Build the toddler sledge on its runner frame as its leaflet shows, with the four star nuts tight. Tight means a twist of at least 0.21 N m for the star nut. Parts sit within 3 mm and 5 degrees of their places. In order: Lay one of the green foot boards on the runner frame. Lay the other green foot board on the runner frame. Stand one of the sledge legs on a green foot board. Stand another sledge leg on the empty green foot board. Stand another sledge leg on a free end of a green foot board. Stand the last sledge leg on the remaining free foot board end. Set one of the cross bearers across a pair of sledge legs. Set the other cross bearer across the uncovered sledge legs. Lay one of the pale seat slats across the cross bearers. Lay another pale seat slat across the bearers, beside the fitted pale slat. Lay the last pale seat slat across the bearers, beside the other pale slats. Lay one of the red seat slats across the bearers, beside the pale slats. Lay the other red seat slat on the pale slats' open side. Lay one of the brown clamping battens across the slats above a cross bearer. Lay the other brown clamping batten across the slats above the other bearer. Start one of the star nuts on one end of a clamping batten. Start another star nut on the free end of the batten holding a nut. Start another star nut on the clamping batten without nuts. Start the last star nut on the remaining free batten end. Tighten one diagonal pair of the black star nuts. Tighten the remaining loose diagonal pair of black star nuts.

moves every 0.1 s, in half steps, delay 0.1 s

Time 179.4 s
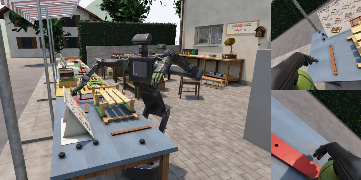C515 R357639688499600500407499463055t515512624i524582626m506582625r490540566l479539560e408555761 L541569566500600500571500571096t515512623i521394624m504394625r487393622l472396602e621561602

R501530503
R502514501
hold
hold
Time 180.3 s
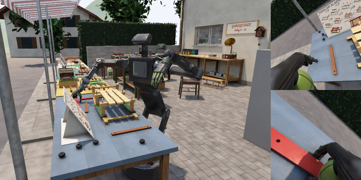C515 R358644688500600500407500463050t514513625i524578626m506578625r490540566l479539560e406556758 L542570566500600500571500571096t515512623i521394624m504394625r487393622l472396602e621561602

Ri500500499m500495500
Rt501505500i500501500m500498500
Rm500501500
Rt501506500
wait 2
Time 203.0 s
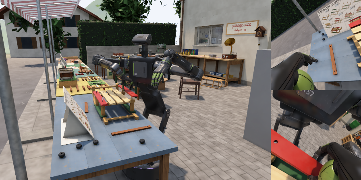C515 R486600639502600500593499536040t515516624i524570625m506570625r490542556l478542551e415540683 L542570565500600500571500571096t515512623i521394624m504394625r487393622l472396602e621561602

R496498502
R494498501
R499498502
R502500504
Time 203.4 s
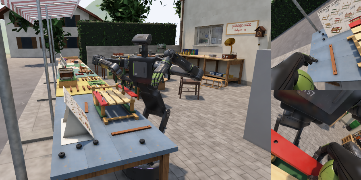C515 R485600639502600500593498536039t515516624i524570625m506571625r490542556l478542551e415540683 L542570565500600500571500571096t515512623i521394624m504394625r487393622l472396602e621561602

R504500505
hold
R501498503
R499498502
R498500503
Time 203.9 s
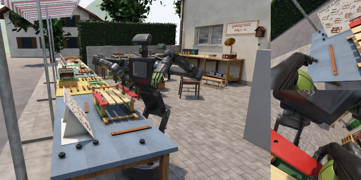C515 R486601639502600500593498536040t515516624i524570625m506571625r490542556l478542551e415541683 L542570565500600500571500571096t515512623i521394624m504394625r487393622l472396602e621561602

R498502503
Re504492498
hold
R501496503
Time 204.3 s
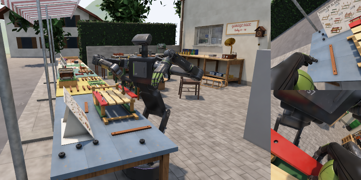C515 R485601639502600500593498536040t515516624i524570625m506571625r490542556l478542551e415540683 L541570565500600500571500571096t515512623i521394624m504394625r487393622l472396602e621560602

hold
hold
hold
R501508503
R501518503498498499500
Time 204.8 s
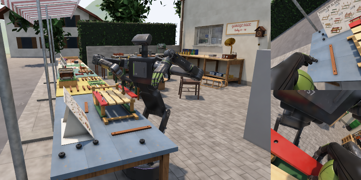C515 R485601639502600499593498536040t515516624i524570625m506571625r490542556l478542551e415540683 L542570565500600500571500571096t515512623i521394624m504394625r487393622l472396602e621560602

R499530502
R499534502
R501530503
R499520504
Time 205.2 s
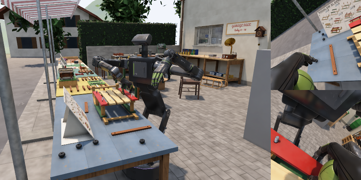C515 R486608639502600499593498537040t515516624i524570625m506570625r490542556l478542551e415544682 L542570565500600500571500571096t515512623i521394624m504394625r487393622l472396602e621560602

R498508503
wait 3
Rt503524495i499489497m500489496
Rt500499500i500499500m500499500
Rt500498500i500502500m500502500
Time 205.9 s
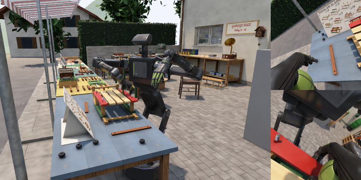C515 R486610639502600499593498537040t515516624i524571625m506571625r490542556l478542551e415546682 L542570565500600500571500571096t515512623i521394624m504394625r487393622l472396602e621560602

Rt500496500i500504500m500504500
Rt500493500i500508500m500508500r500499502l500499501
Rt500495500i500508500m500508500r500497503l500500503
Ri500504500m500504500r500498506l500499503
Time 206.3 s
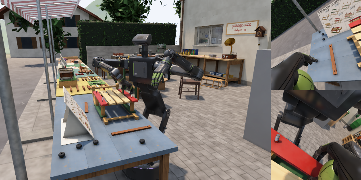C515 R486610639502600499593498537048t515514624i524578625m506578626r490542557l478541552e415545682 L542570565500600500571500571096t515512623i521394624m504394625r487393622l472396602e621560602

Rt501496500r500499504l501498506
R499492502r500500503l501499503
R499478502r500500502l500500503
R498454503500502500500r500500502l500500502e502470504
